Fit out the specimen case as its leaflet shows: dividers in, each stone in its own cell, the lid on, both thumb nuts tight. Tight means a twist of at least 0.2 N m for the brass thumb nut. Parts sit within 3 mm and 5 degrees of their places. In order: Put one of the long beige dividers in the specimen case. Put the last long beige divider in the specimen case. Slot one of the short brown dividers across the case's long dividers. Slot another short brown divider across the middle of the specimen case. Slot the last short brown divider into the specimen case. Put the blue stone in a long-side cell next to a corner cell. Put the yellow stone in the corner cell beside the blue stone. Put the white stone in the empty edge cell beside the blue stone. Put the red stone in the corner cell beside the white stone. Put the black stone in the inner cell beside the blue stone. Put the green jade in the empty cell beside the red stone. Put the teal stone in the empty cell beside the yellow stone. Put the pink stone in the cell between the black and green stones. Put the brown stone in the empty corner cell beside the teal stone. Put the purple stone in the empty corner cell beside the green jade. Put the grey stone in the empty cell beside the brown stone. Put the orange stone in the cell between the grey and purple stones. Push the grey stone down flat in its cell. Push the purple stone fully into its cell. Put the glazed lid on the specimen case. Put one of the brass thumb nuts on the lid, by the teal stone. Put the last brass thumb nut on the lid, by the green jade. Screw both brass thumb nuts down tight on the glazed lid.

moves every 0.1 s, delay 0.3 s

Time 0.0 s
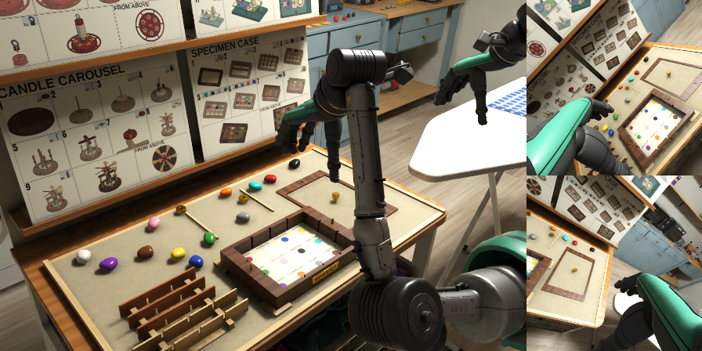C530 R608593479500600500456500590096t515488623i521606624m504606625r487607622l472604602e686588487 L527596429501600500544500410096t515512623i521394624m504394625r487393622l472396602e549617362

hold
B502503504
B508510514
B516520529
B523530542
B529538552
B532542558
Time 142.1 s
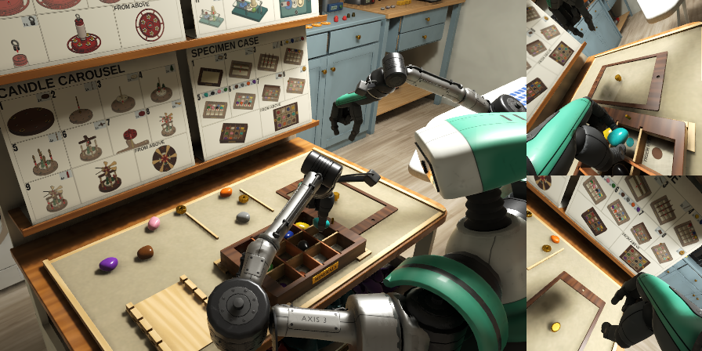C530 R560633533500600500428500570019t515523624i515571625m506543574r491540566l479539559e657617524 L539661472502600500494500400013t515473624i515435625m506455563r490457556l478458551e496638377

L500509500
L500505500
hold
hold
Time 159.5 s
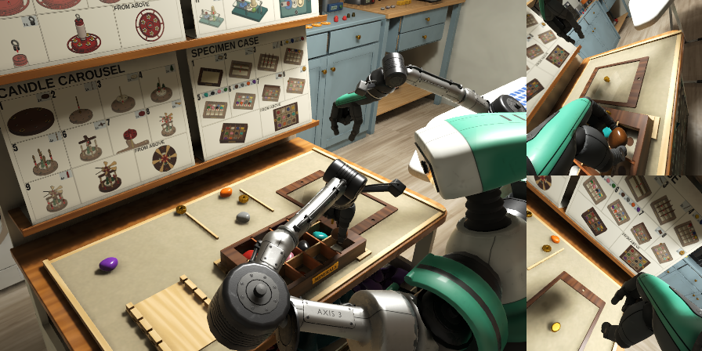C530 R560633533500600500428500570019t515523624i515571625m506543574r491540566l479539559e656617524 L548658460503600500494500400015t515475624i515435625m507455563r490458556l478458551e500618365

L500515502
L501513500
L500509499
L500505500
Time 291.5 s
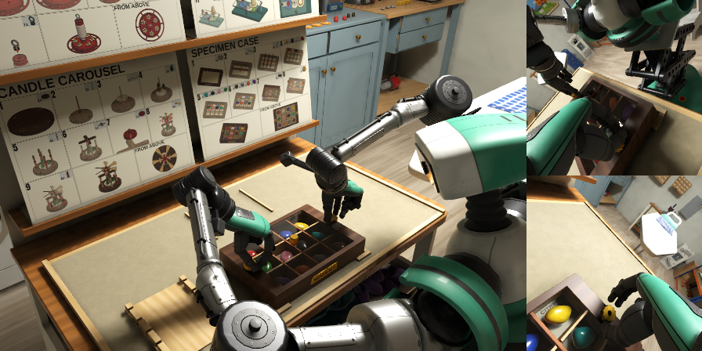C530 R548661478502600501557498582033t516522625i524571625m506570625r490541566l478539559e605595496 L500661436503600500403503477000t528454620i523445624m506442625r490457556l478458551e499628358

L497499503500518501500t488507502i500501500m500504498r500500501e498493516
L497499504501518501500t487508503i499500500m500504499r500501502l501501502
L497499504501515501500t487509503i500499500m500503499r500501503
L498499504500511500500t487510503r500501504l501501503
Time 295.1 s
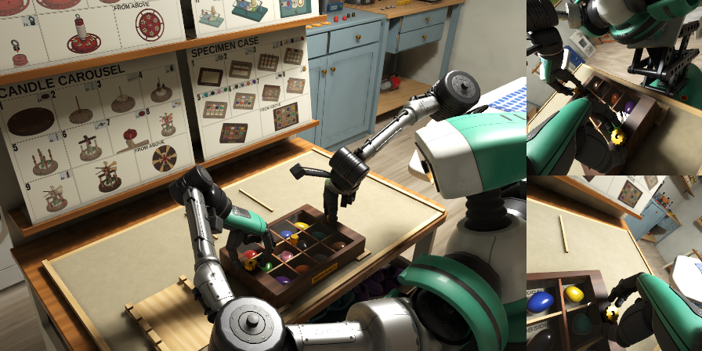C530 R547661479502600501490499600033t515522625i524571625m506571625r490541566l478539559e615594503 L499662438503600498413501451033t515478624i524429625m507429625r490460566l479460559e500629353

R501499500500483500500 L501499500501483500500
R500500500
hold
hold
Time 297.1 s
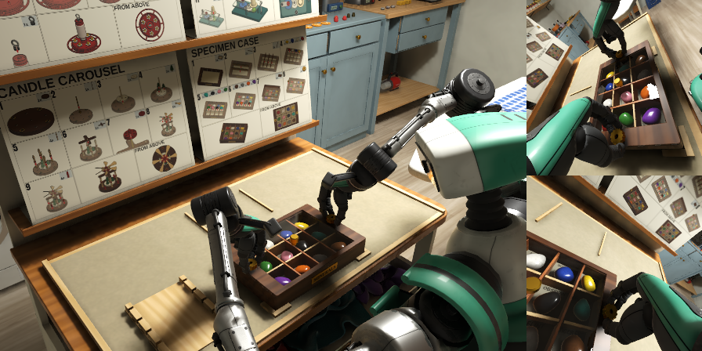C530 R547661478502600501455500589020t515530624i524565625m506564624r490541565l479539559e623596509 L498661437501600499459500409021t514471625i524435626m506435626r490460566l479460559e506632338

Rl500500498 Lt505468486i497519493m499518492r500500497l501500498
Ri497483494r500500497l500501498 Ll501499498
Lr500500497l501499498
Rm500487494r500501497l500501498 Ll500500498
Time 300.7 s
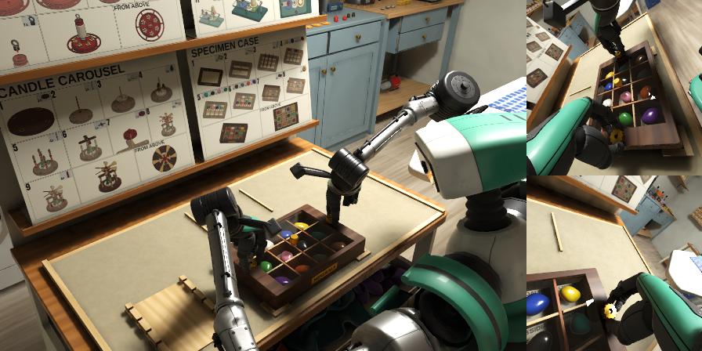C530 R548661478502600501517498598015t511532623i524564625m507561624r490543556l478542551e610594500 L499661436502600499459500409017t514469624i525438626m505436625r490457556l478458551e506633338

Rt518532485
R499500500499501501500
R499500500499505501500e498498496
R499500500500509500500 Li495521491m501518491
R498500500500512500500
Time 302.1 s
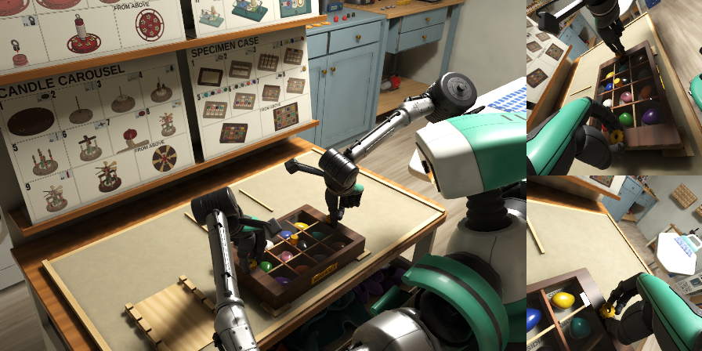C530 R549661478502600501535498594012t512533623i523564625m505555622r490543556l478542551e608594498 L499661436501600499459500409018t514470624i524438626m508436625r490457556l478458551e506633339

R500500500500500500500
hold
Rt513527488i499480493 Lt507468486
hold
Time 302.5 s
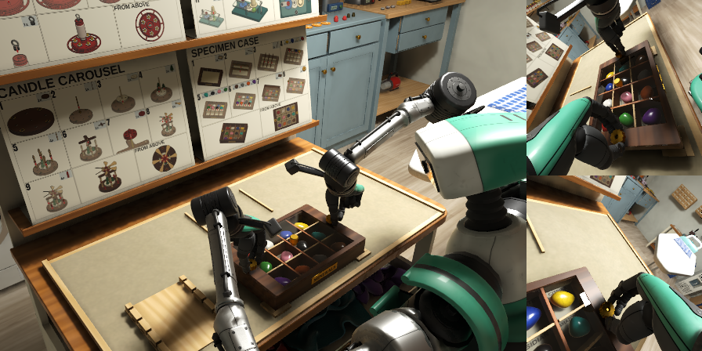C530 R549661477503600501534498594010t514534623i522565625m506553620r490543556l478542551e608594498 L499661436501600499459500409018t514470624i524438626m508436625r490457556l478458551e506633339

Rt510523490i500482493
R494499503500500501500t505511496i500492497
R492499505500499502500t500499500i499500500
R492499505500498502500i499501500m500501500
Rt503500499i500501500m500503500
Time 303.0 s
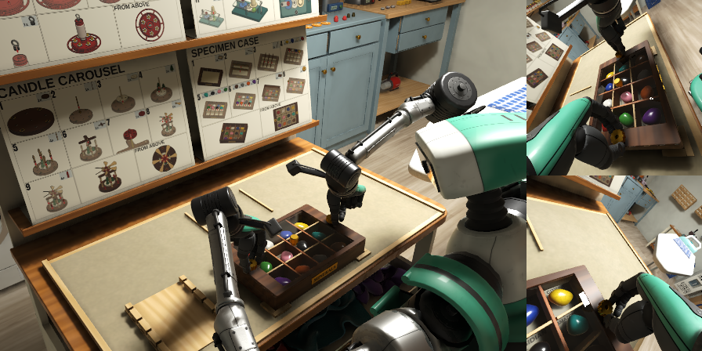C530 R550661477503600501534498594008t516535623i522565625m506551619r490543556l478542551e608594498 L499661436501600499459500409018t515470624i524438626m508436625r490457556l478458551e506633339

Rt504500499i500502500m500505501
Rt504499500i500504500m501507502
R495500502t504493501i501507500m501518506r500499504l500499504
Rt503492501i502506500m501524508l500499503
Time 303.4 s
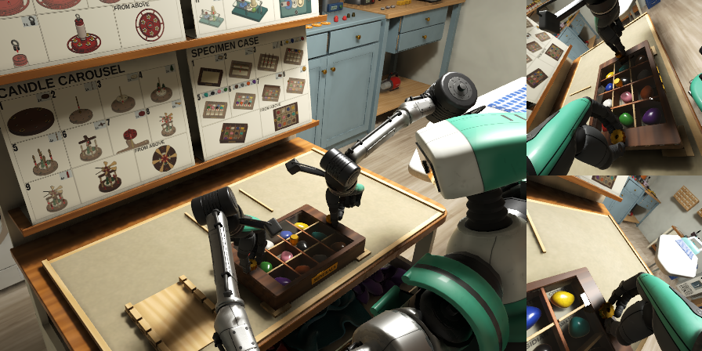C530 R549661478502600501533498594012t513531623i521567625m506550617r490543556l478542551e608594498 L499661436501600499459500409018t515470624i524438626m508436625r490457556l478458551e506633339

Rt501492501i502502500m501528509r500498507l501498506
Rt499497501i501498501m501529509r500499503l500499503
Rt498500500i501497500m500507502r500500502l500500503 L500499499500504500500
Rm500495500r500500502l500500502 L500499499500511500500
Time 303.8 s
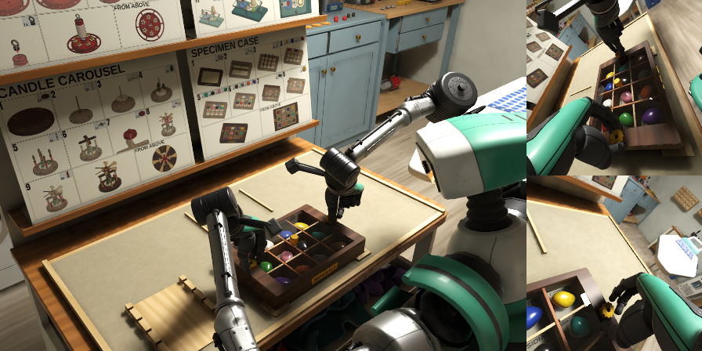C530 R548661478502600501533498594034t517522624i523574625m506569624r490541560l478540554e608594498 L499661436501600499459500409018t515470624i525438626m508436625r490457556l478458551e506633339

Rm500491499 L500499499500515500500
Rm500494499r500500502 L500499499500516500500
Rr500500502l501500501 L500499499500517500500
Rr500500502 L501499499500517500500
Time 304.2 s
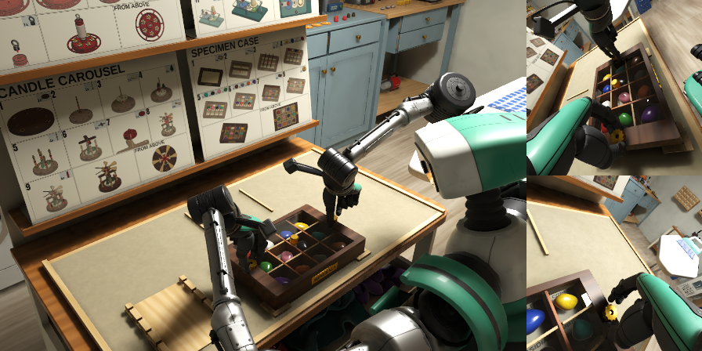C530 R547661479502600501533498595035t515522624i524571625m506575626r490541563l478540558e608594498 L498661437501600499450500413018t517470624i525438626m508437625r490457556l478458551e506632340

L501499498500512500500t500468486i496521491m498515493
Rl500499501 L501499498500506500500
hold
Lt497468486
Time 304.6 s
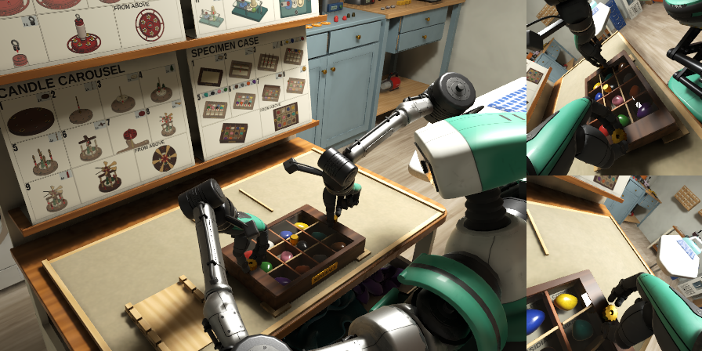C530 R547661479502600501533499595033t515523624i524571625m506571625r490541566l479540559e608594498 L498661437501600499431500427017t521470624i524437626m507439625r490457556l478458551e503631345

hold
L501499498500504500500
L501499498500508500500t496468486m499513493
L501499498500511500500
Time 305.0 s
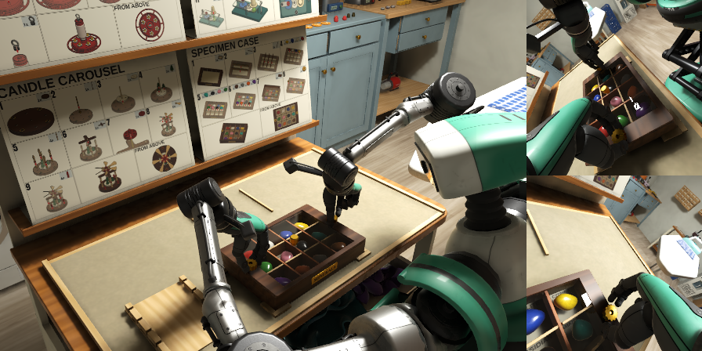C530 R547661479502600501533499595033t515523624i524571625m506571625r490541566l478539560e608594498 L498661437501600499430500428017t521470624i524437626m507439625r490457556l478458551e503631345

L501499498500512500500
L501499498500509499500
Lt495468486
hold
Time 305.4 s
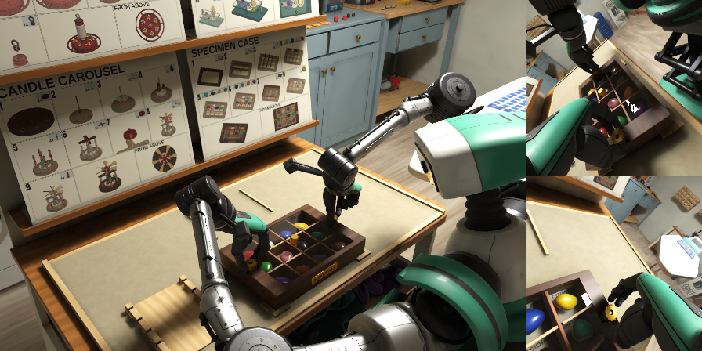C530 R547661479502600501533499595033t515523624i524571625m506571625r490541566l478539560e608594498 L498661437501600499423500436017t520470624i523437626m506439624r490457556l478458551e502631347

hold
L500499498500505500500
L500499499500510500500
L501499499500512500500t495469486m500514493e497495508
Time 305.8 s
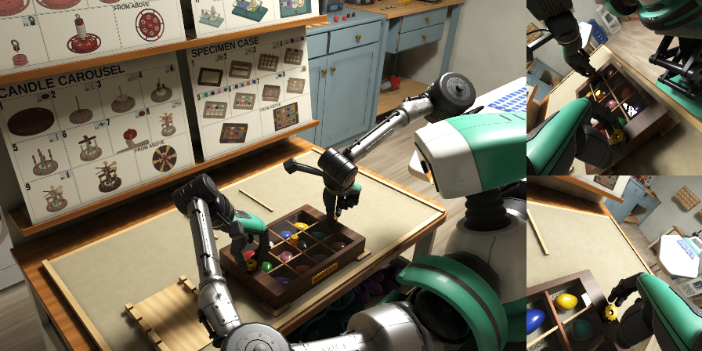C530 R547661479502600501533499595033t515523624i524571625m506571625r490541566l478539560e608594498 L498661437502600499420501440017t518470624i523437626m506438624r490457556l478458551e501631349

L501499498500511500500
L500499498500508500500
hold
Lt493468486i497521492m499514494
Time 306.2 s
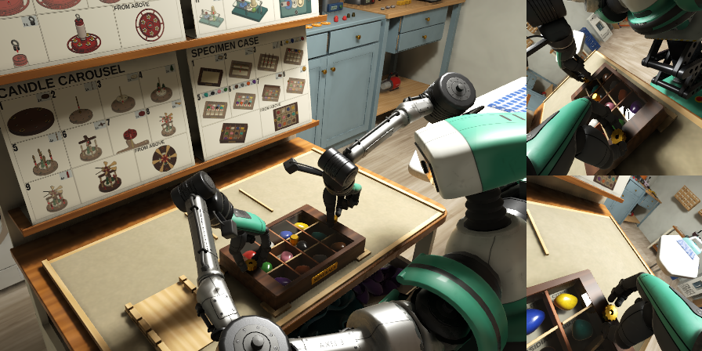C530 R547661479502600501533499595033t515523624i524571625m506571625r490541566l478539560e608594498 L498661437502600499413501451018t518470624i523437626m507438624r490457556l478458551e500629352

hold
L500499499500500500500
hold
hold
Lt493469486
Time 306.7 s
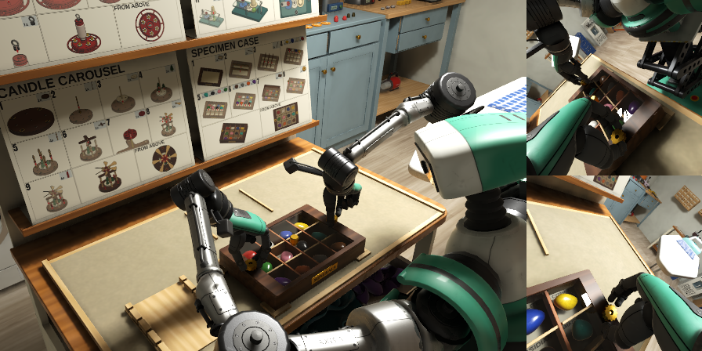C530 R547661479502600501533499595033t515523624i524571625m506571625r490541566l478539560e608594498 L498661437502600499412501453018t518470624i523437626m506438625r490457556l478458551e500629352

L500499500500500500500
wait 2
Lt492469486
Rt500498500i500502500m500501500 Lt495470487i497520492
R500494500t500493500i500507500m500507500 L501499499500497500500t495485495i499510497m500507497
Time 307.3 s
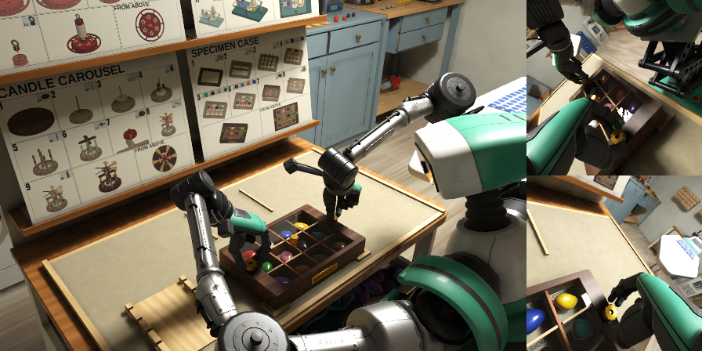C530 R547661478502600501533499595033t515523624i524571625m506571625r490541566l478539560e608594498 L498661437502600499412501452018t517470624i523437626m506438625r490457556l478458551e500629352

R500485500t500492500i500508500m500508500 L501499499500491501500t501500500i501500500m500500501
R501473501500495500500 L501499499500486501500t500501500i500499500m500499500
R503463502500488501500 L500499499500485500500t500501500i499498500m500498500
R507458508500482501500 L501499499500488500500t500501500i499498500m500498499
R512458517500479501500e537490515 L501499499500491500500t500503500i500497500m500497500
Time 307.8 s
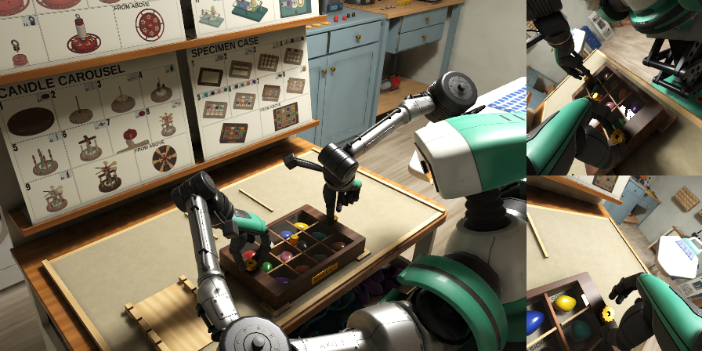C530 R547656479502600501530499595048t515515624i524578625m506579625r490541566l478539560e610593498 L498661437501600499419501442021t517472624i524435626m506436626r490457556l478458551e501630349

R516463524500478501500e543495519 L501498500500494500500t499508500i500491500m500491500r500501502l500500502
R518470528500479501500e544501522 L500496500500496500500t499512500i500487499m500484499r500502506l501502505
R517479525500483500500 L500491500t499511500m500488500r500502504l500502503
R513485519500488500500 L500484500t499507500m500494500r500503504l501502505
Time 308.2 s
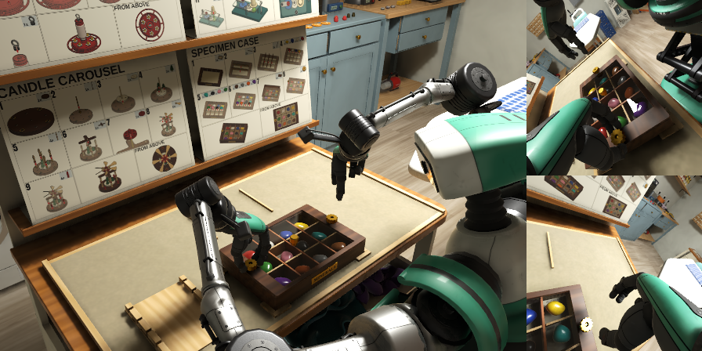C530 R552639485500600500503500600049t515514624i524579625m506579625r490541566l478539560e624589503 L498660436502600499428501431029t517475624i524431626m506432625r490457556l478458551e503631346

R507492510500493500500 L499475499500498500500r500502504l500500503
R503496504 L497464497500495501500
L490459492500492501500l500500502
L481460487500491501500r500500502e502489501
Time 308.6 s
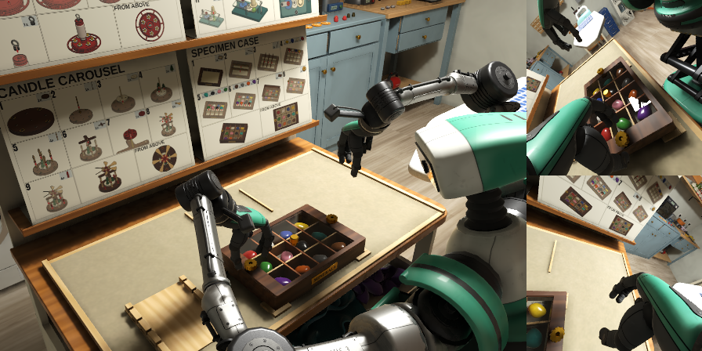C530 R557633492500600499484500599049t515514624i524579625m506579625r490541566l478539560e635591509 L498656436502600499429501430050t515485624i523421625m506420625r490460561l479460556e503630346

L474466483500492501500r500499501e503489499
L472472481500492501500r500499501
L475480483500493501500r500499501l500501501
L481486487500495501500
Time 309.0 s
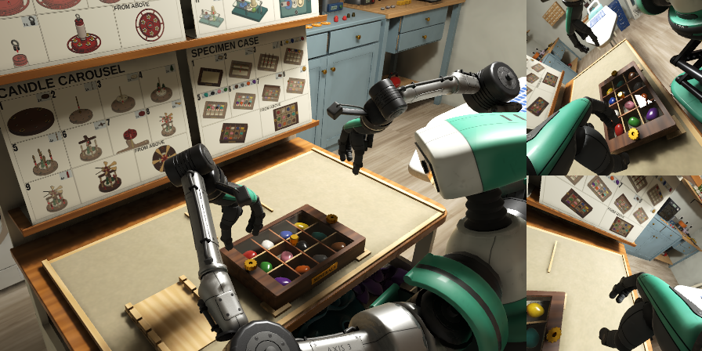C530 R558632493500600500483500599049t515514624i524579625m506579625r490541566l478539560e636591509 L491638432500600500438500422051t515486624i523420625m506420625r490461565l478460559e503625347

L489492493
hold
hold
hold
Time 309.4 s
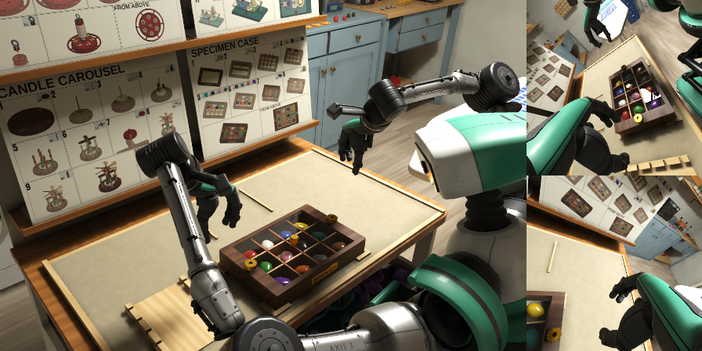C530 R557632493500600500483500599049t515514624i524579625m506579625r490541566l478539560e636591509 L483632427500600500444500417051t515486624i523420625m506420625r490460566l478461560e503624347

R500499500
hold
hold
hold
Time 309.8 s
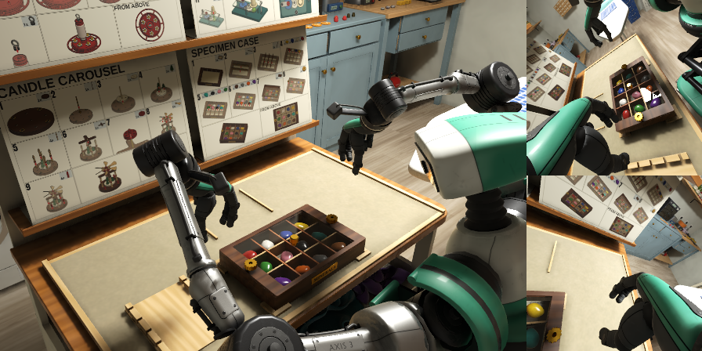C530 R557632493500600500483500599049t515514624i524579625m506579625r490541566l478539560e636591509 L482632427499600500444500417051t515486624i523420625m506420625r490460566l478461560e503624347

L500499499
hold
hold
hold
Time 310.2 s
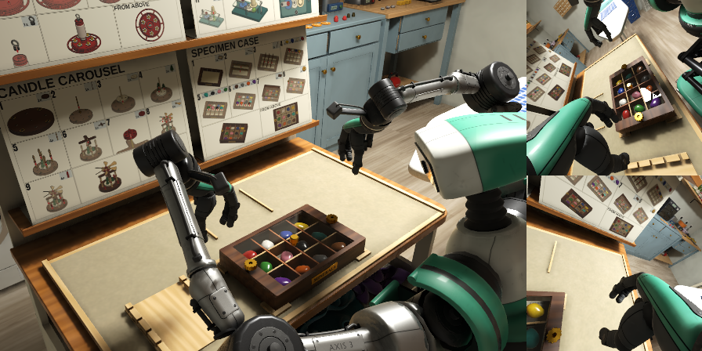C530 R557632493500600500483500599049t515514624i524579625m506579625r490541566l478539560e636591509 L482632427499600500444500417051t515486624i523420625m506420625r490460566l478461560e503624347

hold
hold
hold
hold
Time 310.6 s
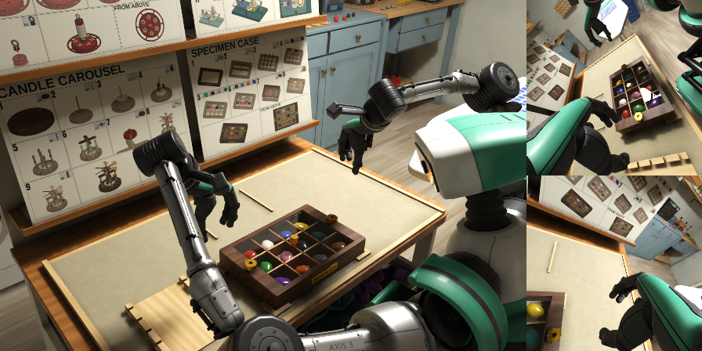C530 R557632493500600500483500599049t515514624i524579625m506579625r490541566l478539560e636591509 L482632427499600500444500417051t515486624i523420625m506420625r490460566l478461560e503624347

done
